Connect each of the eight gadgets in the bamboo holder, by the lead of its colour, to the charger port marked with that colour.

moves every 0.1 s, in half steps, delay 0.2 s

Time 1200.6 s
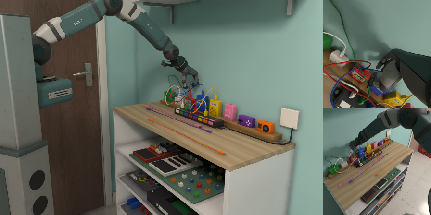C515 R544563599512599506584487553005t518532606i518562609m507544574e453467539

R499478483498500499500
hold
R500500500
hold
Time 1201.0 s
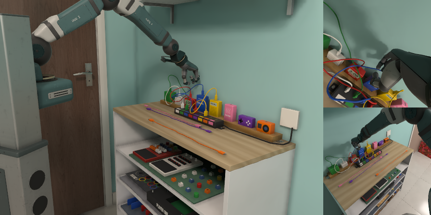C515 R544559595512599504584487553005t518532606i518562608m507544574e451463536

hold
hold
hold
R493480496t500498500i500502500
R482460491
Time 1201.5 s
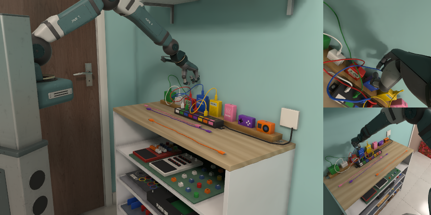C515 R544559596512599504584487554005t518532606i518562608m507544574e451463536

R455462483499500502500
R429478480499498504500
R413490478498496506500
R405496476496496505500
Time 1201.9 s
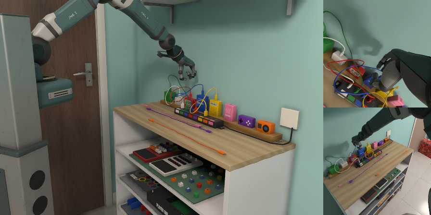C515 R535552592511599504583488554008t517531606i518564608m507544574e444454533

R401502476496494505500
R399504482498494506500
R401506489498494508500
R400508493496492507500
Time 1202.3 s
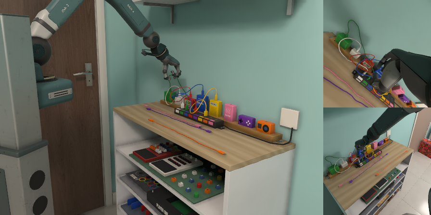C515 R514552587508600504582491557008t517531606i518564608m507544574e433444529

R399510499496488505500
R399512503496488505500
R399512505496488505500
R399512505498486506500
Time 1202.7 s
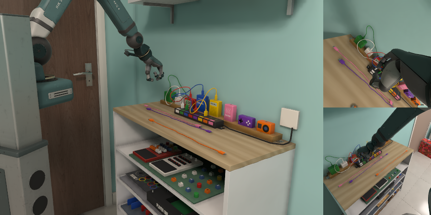C515 R492554586504600502577496563008t517531606i518564608m507544574e424438527

R399512505496486505500
R405510507496486505500
R438506506499490504500
R476502504
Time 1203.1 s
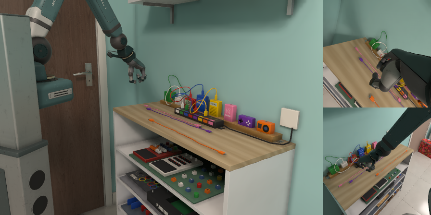C515 R472556586501600500570499571008t517531606i518564608m507544574e415434525

R497502503499500502500
hold
B501500500
B510500500
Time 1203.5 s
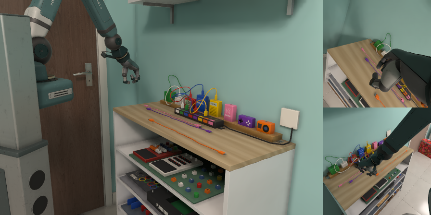C515 R469557587500600500569500572008t517531606i518564608m507544574e414434525

R500500500 B525500500
B539500500
B547500500
B547500500
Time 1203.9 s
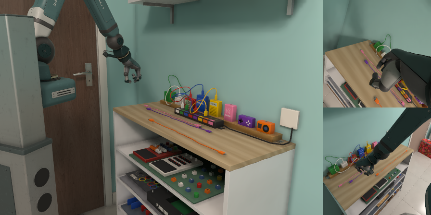C515 R472557595500600500569500572008t517531606i518564608m507544574e418434533

B538500500
B522500500
hold
hold
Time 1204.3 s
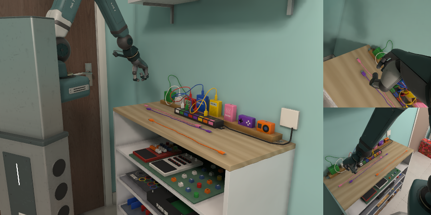C515 R480557611500600500569501572008t517531606i518564608m507544574e425434548

hold
hold
hold
hold
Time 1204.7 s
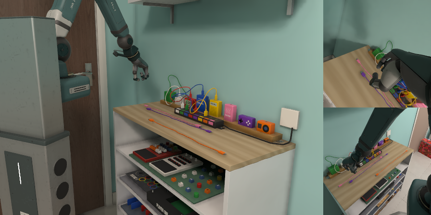C515 R479557610500600500569500572008t517531606i518564608m507544574e425434548

hold
hold
R500500506490488497500
R497502510483474495500
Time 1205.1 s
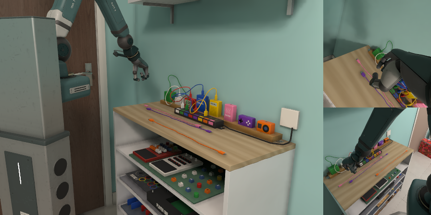C515 R479557610500600500569500572008t517531606i518564608m507544574e425434548

R497502512478470496500
R499502512478468496500
R499500512478468496500
R498502514480468497500
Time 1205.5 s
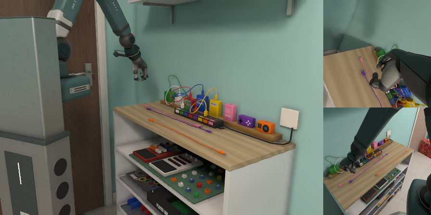C515 R479557611505599486553510584008t517531606i518564608m507544574e426435550

R496502513480468497500
R497502512480468497500
R497502512482468497500
R497502512482466497500
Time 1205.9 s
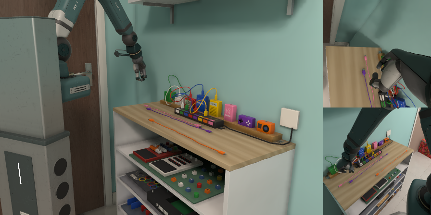C515 R479557613512596473532522592008t517531606i518564608m507544574e427437553

R496502513482466497500
R498502514484466498500
R499502512484466500500
R497502512484466500500
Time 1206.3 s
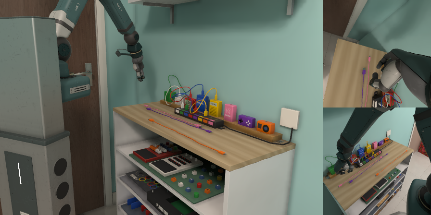C515 R479558616522591465508534594008t517531606i518564608m507544574e429438557

R497504512484466500500
R497504512485466500500
R499502512485466502500
R499502512485466502500
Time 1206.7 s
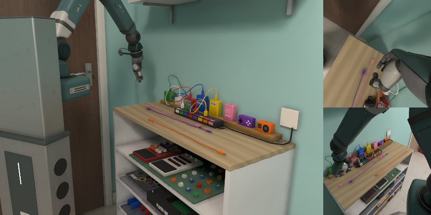C515 R479558618532586461485545588008t517531606i518564608m507544574e430441561

R499504512485466502500
R497504512485466502500
R499504512487466503500
R499504512486466504500
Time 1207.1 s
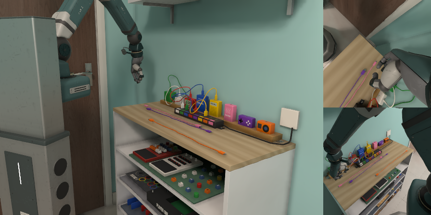C515 R479559621541583461463554576008t517531606i518564608m507544574e431444565

R499504512486464504500
R499504512486464504500
R499504512488466505500
R499506512488466507500
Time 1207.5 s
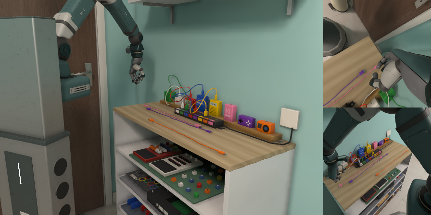C515 R479560623548580465443559557008t517531606i518564608m507544574e433447569

R501504513488464507500
R501506511487464509500
R499506510487466509500
R499506512489466509500
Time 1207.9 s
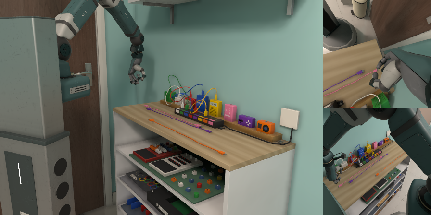C515 R479561626553580471428560534008t517531606i518564608m507544574e434451573

R501506513489466509500
R501504513490466512500
R501506513490466512500
R501506513490466512500
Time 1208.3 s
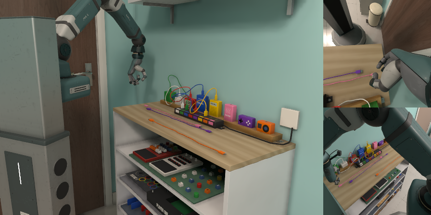C515 R479562629553582478417556509008t517531606i518564608m507544574e436456578

R501506513490466514500
R501506513490466514500
R503508513491466516500
R501508513491466516500
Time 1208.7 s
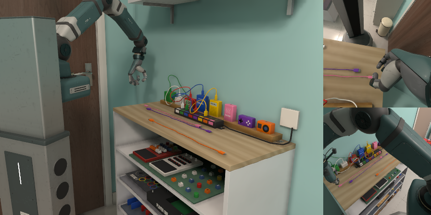C515 R479563632549586485413547484008t517531606i518564608m507544574e438462582

R501510513493468517500
R501510513493468517500
R501512513493468519500
R503516513493468519500
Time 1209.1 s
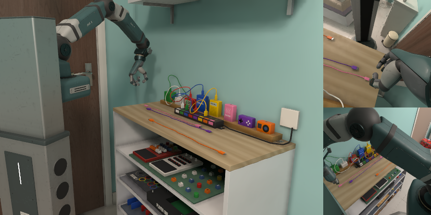C515 R479566635541591491415534460008t517531606i518564608m507544574e440469586

R503520513494470521500
R501526513494470521500
R501542513495474519500
R501558511498478516500
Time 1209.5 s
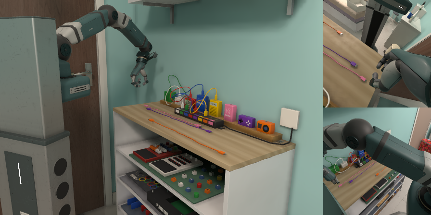C515 R479570638527596495423519439008t517531606i518564608m507544574e443479591

R500572506499488510500
R499572502
R498546501500500500500
R500516500
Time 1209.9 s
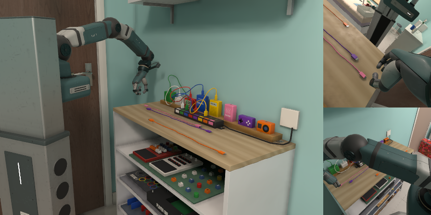C515 R479584639520598495428512431008t517531606i518564608m507544574e445492595

hold
R501500498
hold
hold
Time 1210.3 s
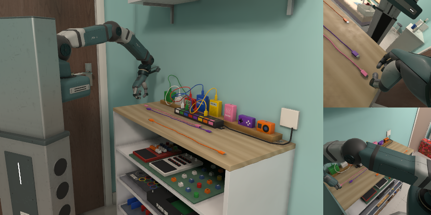C515 R479586639520598496428512431008t517531606i518564608m507544574e445494595

hold
R512516493498502501500t500499500i500501500
R526534489493506504500
R528540487492506506500
R522536489493504504500t500499500
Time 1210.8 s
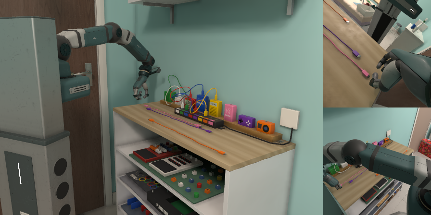C515 R481590638519598493427509433009t517530606i518564608m507544574e447500595

R510526494
R502518499
R500512500500500500500
R500512500
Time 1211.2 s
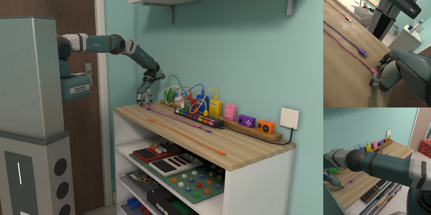C515 R484596636516598489425505434010t518529606i518565608m507544574e449510595

hold
hold
hold
Rt500505500i500495500
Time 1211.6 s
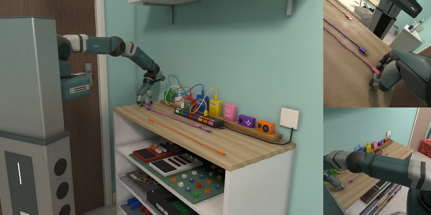C515 R484597636516598489425505434010t518529606i518565608m507544574e449511595

hold
Ri500495500
Ri500495500
Ri501495500
Rt500498499i500499499
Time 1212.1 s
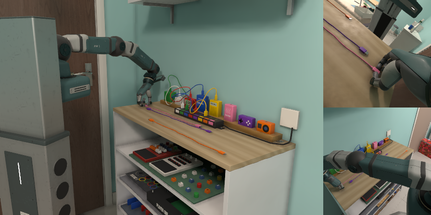C515 R484597636516598489425505434003t518534607i518559608m507544574e449511595

Rt501501498i501498498m500500498
Rt501505497i501496497m500500497
Rm500500497
Rt500506498i501494498m500500497
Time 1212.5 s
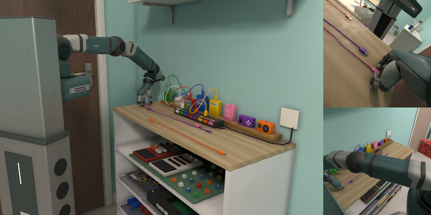C515 R484597636516598489425505434002t518534605i519558607m507544572e449511595

Rt500506498m500500497
Ri501493497m500500497
Rt501507497m500500497
Ri501493496m500500497
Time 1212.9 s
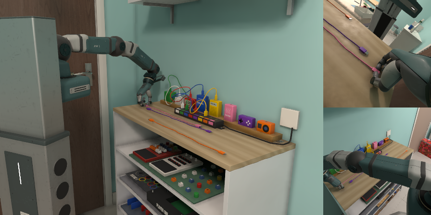C515 R484597636516598489425505434002t518534606i519557608m507544569e449511595

hold
R500494500m500500497
R500486500
R500480500
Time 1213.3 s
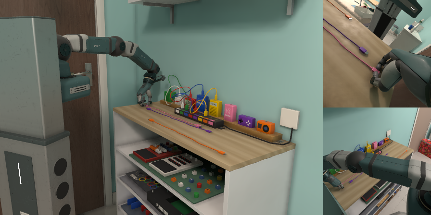C515 R484597636516598489425505434002t518534606i519557608m507544566e449511595

R498482499m500501498
R500488500
R500496500
hold
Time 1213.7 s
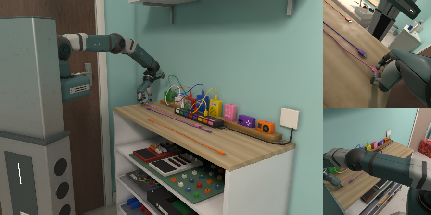C515 R484593636516598489425505434002t518534606i519557608m507545563e449507595

hold
hold
R500472500
R501444498501502498500
R500432492500508492500
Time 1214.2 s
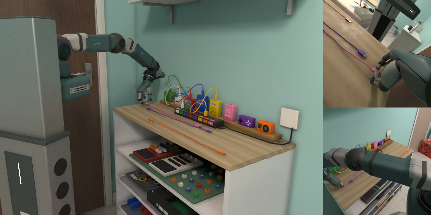C515 R484591636516598489425505434002t518534606i519557608m507545563e449506595

R502438484501518488500
R505452481501524482500
R506466479502528480500
R505476476502530478500
